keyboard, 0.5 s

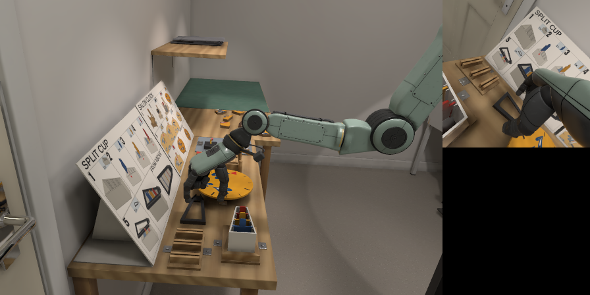R -26 495 777, -7 100 3, -97 -6 -22, 51, tips 19 7 149, 20 101 150, 7 53 89, -13 49 80. Camera 567, 2 40 92, 100 -5 0

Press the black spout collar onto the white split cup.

> a22 f28 w17 k2 e13 l4 x3 thumb 0 2 0
